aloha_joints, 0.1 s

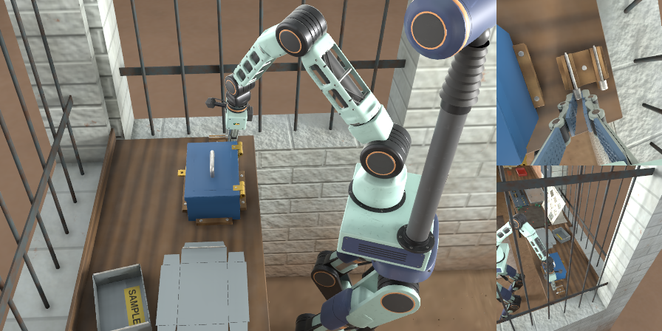R joints 7 37 -19 109 14 23 -53, 511 -220 39, 17 -17 -97, 33 -92 22, 11. Torso joints 349. Base. Camera 44 1088 1186, 22 -71 -67, -96 -30 -1
[0.118, 0.644, -0.326, 1.906, 0.240, 0.404, -0.923, 0.08, 0.349, 0.000, 0.000, 0.000]

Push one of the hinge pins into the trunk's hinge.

[0.148, 0.618, -0.306, 1.904, 0.222, 0.426, -0.972, 0.00, 0.349, 0.000, 0.000, 0.000]
